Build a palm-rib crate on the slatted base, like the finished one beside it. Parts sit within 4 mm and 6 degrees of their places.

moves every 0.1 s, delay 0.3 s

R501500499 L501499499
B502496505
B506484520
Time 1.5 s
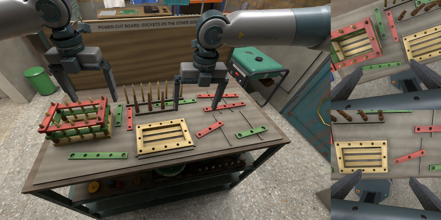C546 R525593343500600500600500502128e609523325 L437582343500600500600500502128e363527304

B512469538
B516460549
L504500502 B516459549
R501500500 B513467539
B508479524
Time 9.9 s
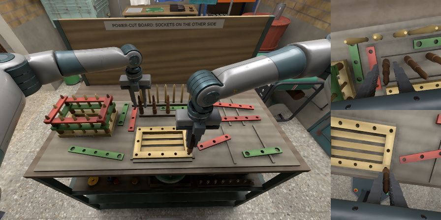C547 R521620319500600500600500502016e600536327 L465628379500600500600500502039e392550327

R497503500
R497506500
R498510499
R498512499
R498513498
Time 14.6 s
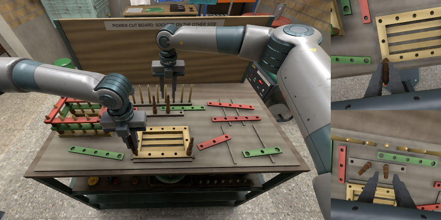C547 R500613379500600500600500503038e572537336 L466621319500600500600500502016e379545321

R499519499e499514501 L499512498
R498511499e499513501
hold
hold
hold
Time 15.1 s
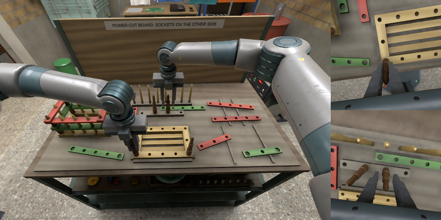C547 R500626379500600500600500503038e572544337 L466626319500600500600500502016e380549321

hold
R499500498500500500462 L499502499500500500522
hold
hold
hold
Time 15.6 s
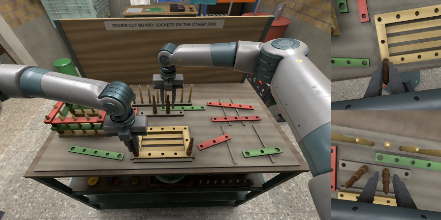C547 R500628379500600500600500503038e572545337 L466627319500600500600500502016e380549321

R499498499 L499499499
R500481498 L499485506
R501460495 L499468516
R512454482 L498462532
R524464465 L498468546
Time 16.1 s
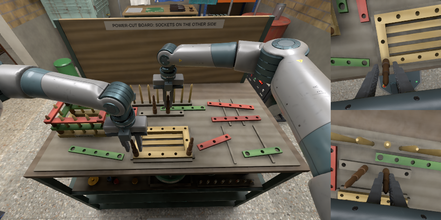C547 R500627379500600500600500503016e572545337 L466627319500600500600500502038e380550321

R535481452 L498478558
R540493446 L499483564e521492511
R539504447 L500486565e527492514
R535514450 L502487565
R523520464 L508487563
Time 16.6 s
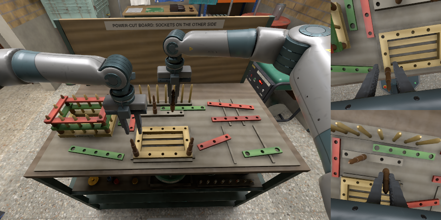C547 R507613370500600501600500503016e583536334 L466614334500600500600500502038e379542321

R512521480 L516487562
R503516492 L528488557
L537490551
L536495537
L527500523
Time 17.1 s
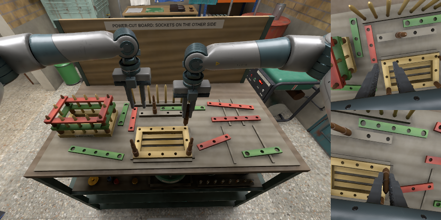C547 R520618353500600501600500503016e599537328 L469608362500600499600500502038e388538325

L515503511
hold
hold
hold
hold
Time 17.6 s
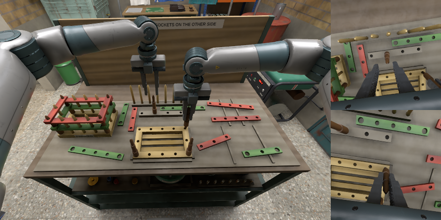C547 R521620352500600500600500503016e599539328 L482606378500600499600500502038e405538332

hold
hold
R498501499 L499513499
R497503499 L500525500e519514506
R497507499e503507499 L500536499e519520507
R498510499 L500537499e518524506
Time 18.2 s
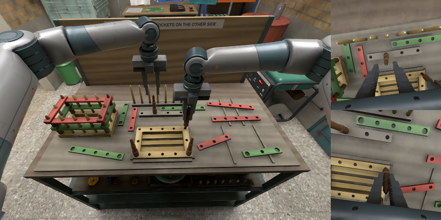C547 R521620352500600500600500503016e599539328 L482606378500600500600500502038e406538332

R498511499 L499536498e518525506
R499512498 L499533499
R499513498 L499528499
R499512498 L499522499
R498509499 L499514498
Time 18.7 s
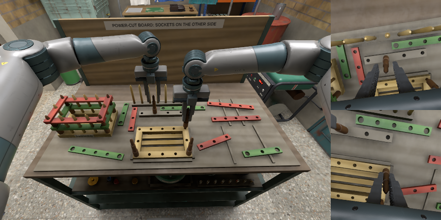C547 R520622352500600500600500503016e599539328 L483619379500600500600500502038e406544332

hold
hold
hold
R498501499500500500522 L499500499501500500462
hold
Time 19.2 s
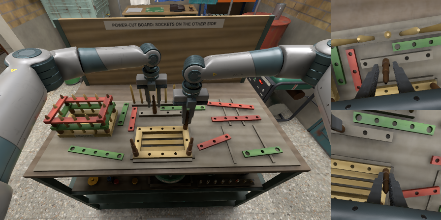C547 R520626352500600500600500503016e598542329 L483627379500600500600500502038e407549333

hold
R499500498 L499500498500500500500
R499497499 L499497498
R500480507 L498478497
R501463518 L496458494
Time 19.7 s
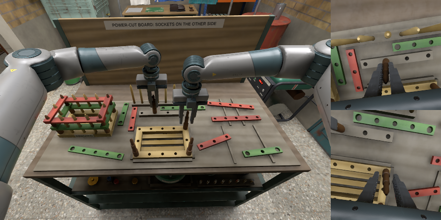C547 R520627352500600500600500503038e598542329 L483627379500600501600500502016e407549332

R502456535 L486455478
R503462548 L476468460e480483493
R503469558 L467484448
R501474562500500500492 L464496444
R495476563 L465508445
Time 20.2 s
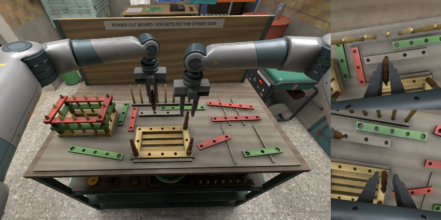C547 R521619356500600500600500503038e598537328 L482618378500600501600500502016e404543331

R487477561 L470516451
R472481555 L479521466
R461487546 L489521482
R463501532
R474513518502501499500 L498508498499500500500
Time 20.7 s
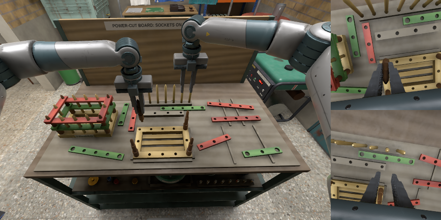C547 R521605385499600499600501503030e587534332 L468615355500600502600500502016e384542323

R488515507
L500501498
R498502498
hold
hold
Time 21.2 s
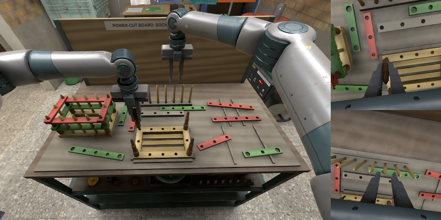C547 R509605399500600499600500502030e568535336 L466620350500600500600500502016e382545322

R496511499 L499502500
R496523500500499500500e493517502 L500503501
R497531499 L500506501
R498533499 L500509500
R498531498 L499512499
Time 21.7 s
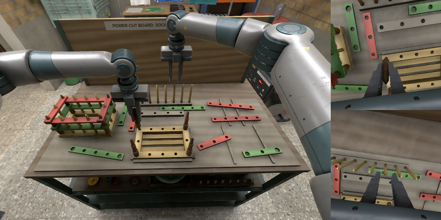C547 R509606399500600500600500502030e568536337 L466620351500600500600500502016e382545322

R499528498 L499513498
R499523498 L499513498e513508507
R499519498e495517501 L499512498e513506507
R499511498e497515500 L499508499
hold
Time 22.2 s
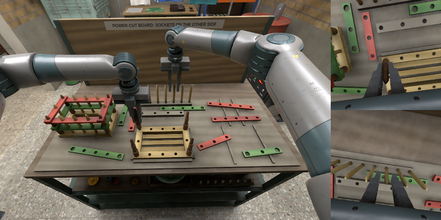C547 R508620399500600500600500503030e567542338 L466624351500600500600500502016e382548322

hold
hold
hold
R499500499500500500470 L499502498500500500522
hold
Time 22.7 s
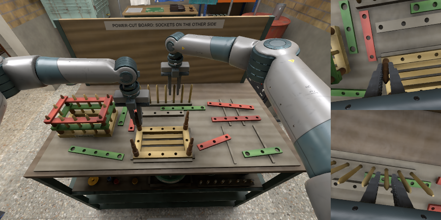C547 R508624399500600500600500503030e567545338 L466627351500600500600500502016e383548323

R499500498
hold
R498488497 L499488499
R498467495 L499467499
R496455483 L497448502501500500492
R492461462 L495440506
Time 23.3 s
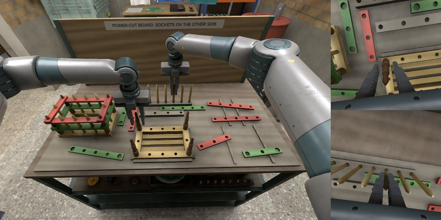C547 R508624399500600500600500503011e567545338 L466627351500600500600500502038e383548323

R489476444500500500500 L489449518500500500500
R488489435 L481468535e512487505
R487495433 L474486549e514495507
R486499432 L470496556
R486500431e515498496 L473499559
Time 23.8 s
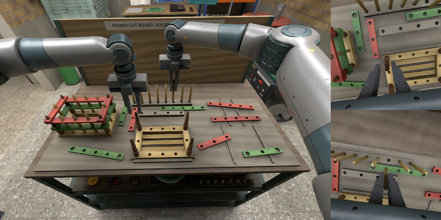C547 R506611389500600501600500503011e573536336 L465608354500600501600500502030e382538322

R486500430 L480500561
R487500430 L496501558
R487501430 L517501553
R486502430 L537502543
R486503430e497500501 L551502532e582505528
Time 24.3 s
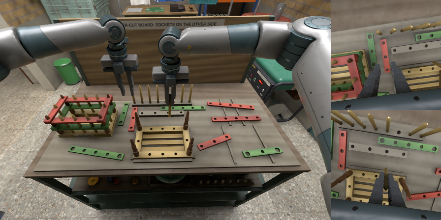C547 R501609360500600502600500503011e580531334 L454603378500600499600500502030e384537322

R486506432 L550504521e577505523
R487512437 L538506512
R489518451 L522507506
R492520471 L509506502
R495517488 L503503500
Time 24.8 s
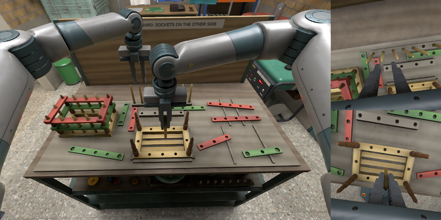C547 R496610331500600501600500502011e577528334 L468604396500600499600500502030e406538332

hold
hold
R499501498
hold
hold
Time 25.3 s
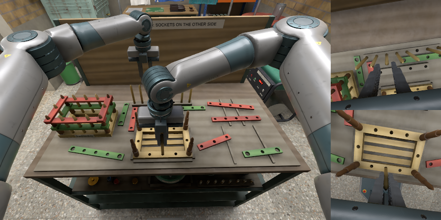C547 R494617319500600500600500503011e572532336 L474606398500600500600500502030e413539333

R498502499 L499512499
R498503499 L500523499
R498506498 L500532499
R498509498 L500534499
R498512498 L499531499
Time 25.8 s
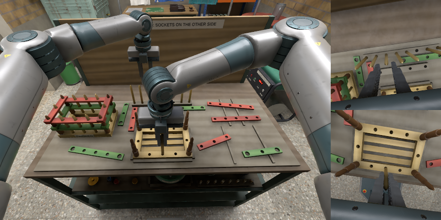C547 R494617319500600500600500503011e571532336 L474606398500600500600500502030e412539333

R498513499 L499529498
R498513499 L499523498e521517504
R499512499 L499519498e521512504
R499508499 L499511498
hold
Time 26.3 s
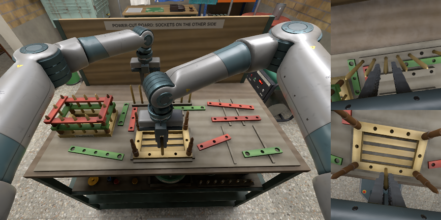C547 R494621319500600500600500502011e571535336 L475619399500600500600500502030e413547334

hold
R498502498
hold
R498502498500500499519 L498501499500500499470
hold
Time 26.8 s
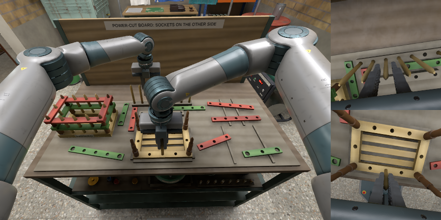C547 R494623319500600500600500502011e571537337 L475624399500600500600500502030e413549334

hold
L499500498
R499496499
R499478499
R499457499e519474493
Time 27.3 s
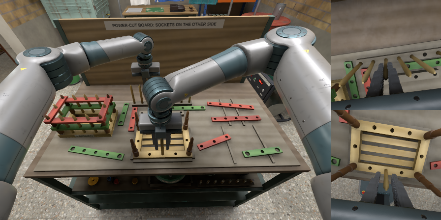C547 R494624319500600500600500502030e570537337 L475624399501600500600499502011e413549334

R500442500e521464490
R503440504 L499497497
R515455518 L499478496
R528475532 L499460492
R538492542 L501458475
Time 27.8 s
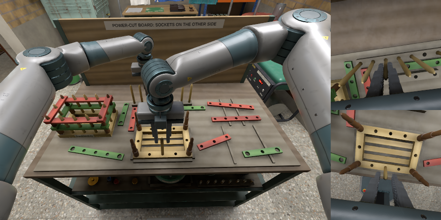C547 R494609319500600501600500502030e572529335 L475624399500600500600500502011e413549334

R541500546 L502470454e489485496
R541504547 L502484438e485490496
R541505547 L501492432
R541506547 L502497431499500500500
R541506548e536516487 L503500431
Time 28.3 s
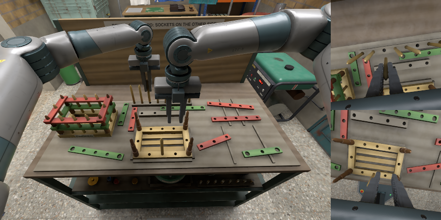C547 R507600335500600500600500503030e587524330 L475611389500600501600500502012e407542332

R538505551e525515491 L503501431
R532505554501501500500e516514495 L503501430
R521505557 L503501430
R510505560 L503501430
R497505561 L503502430e508498503
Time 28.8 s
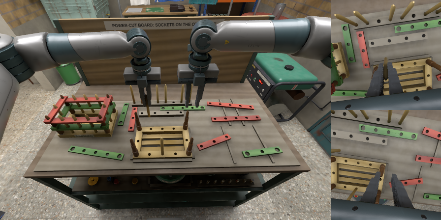C547 R525603357500600499600500503030e601529325 L477609360500600502600500502011e394539328

R486505561 L503504431
R476504559 L503510435
R472504555 L503516443
R475503544 L502520461
R481502529 L501520479
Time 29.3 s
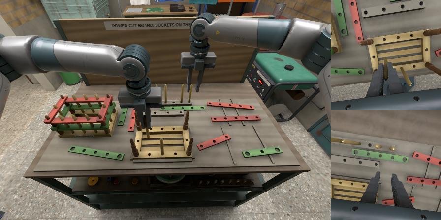C547 R528605384500600499600500502030e595533329 L479610331500600502600500502011e391537326

R488501515 L500514492
hold
hold
R497500498
hold
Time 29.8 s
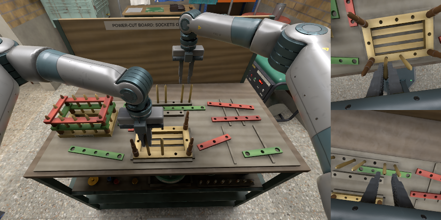C547 R521606399500600499600500502030e578535335 L480617318500600500600500502011e394541327

hold
hold
R497511498 L499501499
R497522498500499500500 L500503499
R497531498 L500506499
R498533499 L500510499
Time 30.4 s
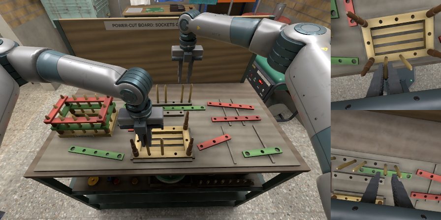C547 R520606399500600500600500502030e577535335 L480617318500600500600500502011e394541328

R498531499 L499512499
R499528498 L499512499
R499523498 L499512499
R499518498 L499512498
R499511498 L499509498
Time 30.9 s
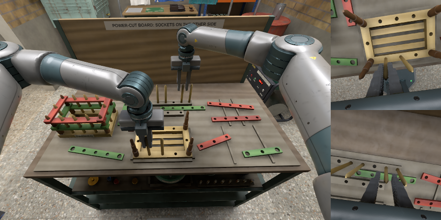C547 R519618400500600500600500503030e577542336 L480620319500600500600500502011e394543328

hold
hold
hold
R499500498500500500470 L499502499500500500519
hold
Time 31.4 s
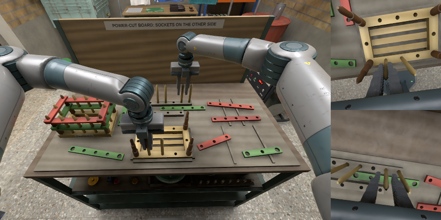C547 R519624399500600500600500503030e577546336 L480623319500600500600500502011e394546328

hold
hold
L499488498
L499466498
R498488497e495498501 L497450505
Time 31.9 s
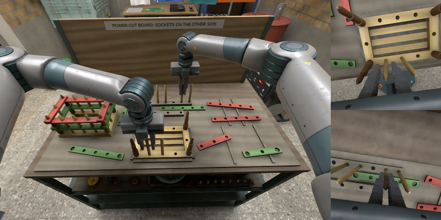C547 R519624399500600500600500503011e577546336 L480624319500600500600500502030e394546328

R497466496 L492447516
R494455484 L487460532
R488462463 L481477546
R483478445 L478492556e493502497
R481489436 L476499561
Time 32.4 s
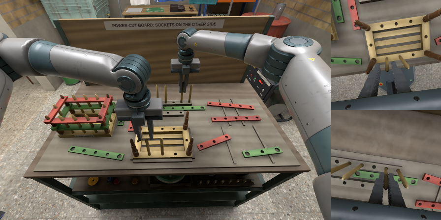C547 R519618399500600500600500502011e577543336 L479608322500600501600500502030e392537327

R480495433 L476501562
R480498432 L475501562
R479499431e509499497 L477501562
R480500431e508498497 L480501563
R483500430 L489501564
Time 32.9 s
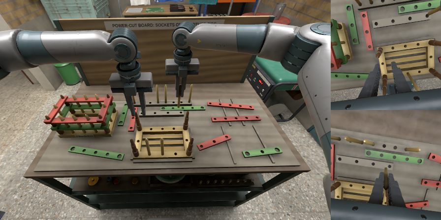C547 R513610376500600501600500503011e585535333 L470604347500600499600500502030e385535323

R486501429 L501502564e546506522
R491501429499501500500 L516502561e560505526
R497501429 L529502555e571505527
R501505432 L540502549e581506526
R504512436 L547502545e589508523
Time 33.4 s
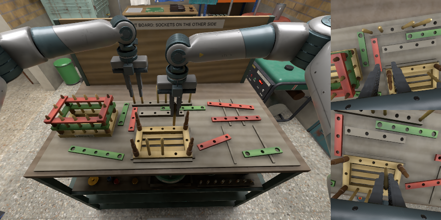C547 R506609346500600501600500503011e587531332 L465604375501600499600499502030e389537325

R504519451 L544503536e585509518
R502521470 L533506525e572510513
R499518487 L519507513
L508506505
hold
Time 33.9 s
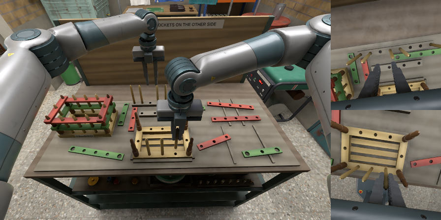C547 R507613321500600501600500502011e586530332 L482604396500600499600500502030e415538334

hold
hold
hold
hold
R498501498 L499512498
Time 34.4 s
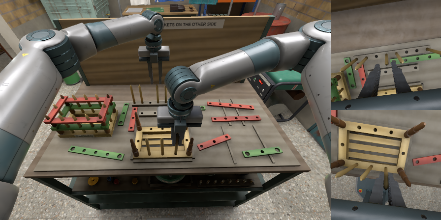C547 R507617319500600500600500502011e586533333 L486606399500600500600500502030e422539335

R498503498 L500523499
R498506498 L500532499
R498510499 L500533499
R498512499 L499531498500500500500
R498513498 L499528497
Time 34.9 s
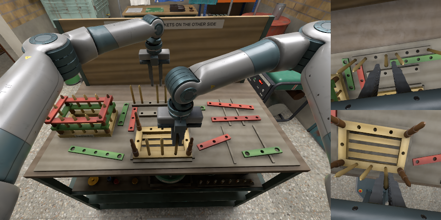C547 R507617319500600500600500502011e586534333 L486610399500600500600500502030e422541335

R498513498 L499523498
R498512498 L499519498
L499511498
hold
hold
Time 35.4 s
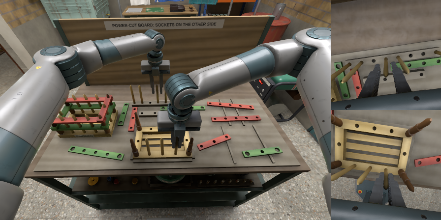C547 R507622319500600500600500502011e585537333 L486622399500600500600500502030e422549336

hold
R498501498500500500519 L498501498500500500470
Le525502503
hold
L499500498
R499488499
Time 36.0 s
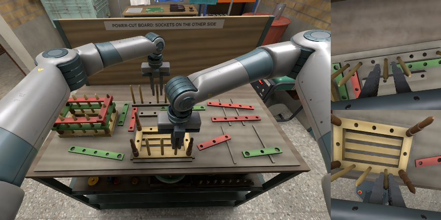C547 R507623319500600500600500502014e585539334 L486625399500600500600500502027e423550336

R499465499e516479492
R500445502e519465488
R502436507
R508447519 L499488496
R517468536 L499466495
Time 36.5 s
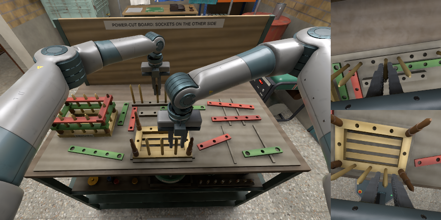C547 R507621319500600500600500502030e586535333 L486624399500600500600500502011e423548336

R525488551 L499455483
R529500558e536519489 L499462462
R530504561e532518490 L498477443
R530506561e525518492 L497489432
R530506562e520518494 L497495429
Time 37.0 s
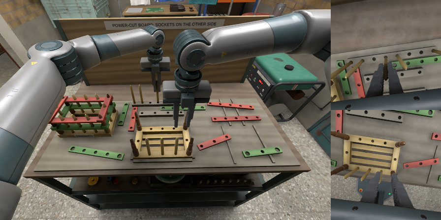C547 R513600331500600500600500502030e594524328 L486616397500600500600500502011e421544335

R530507562e514519497 L497499428
R525506563e503516502 L494501428
R516507565 L489501429
R498507563501499499500 L478501432
R478507559 L466501438
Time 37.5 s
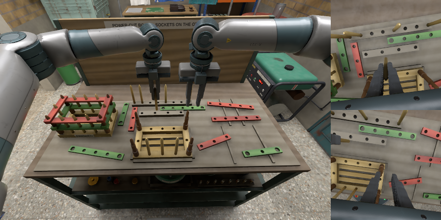C547 R526602358500600499600500502030e603529325 L486609371500600501600500502011e405539332

R458506550 L456504446e466504486
R445505541 L451510454e465507484
R437505534 L459517466e472511487
R435504530 L475522479
R442505524 L490520490
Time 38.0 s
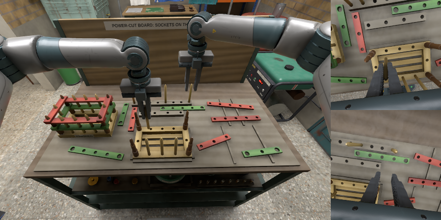C547 R524604384500600498600500502030e590533331 L476609343500600501600500502011e389538325

R456504517 L497513497
R472503509
R485501503
hold
hold
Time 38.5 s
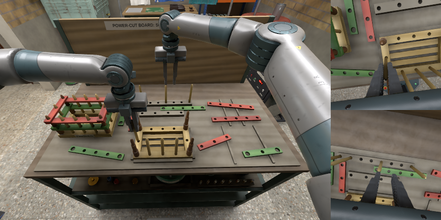C547 R503606397500600499600500503030e561536337 L466616334500600500600500502011e380542320

hold
hold
hold
R498511498500501500500 L500501499
R497522498 L500503500
R498531498 L500506500
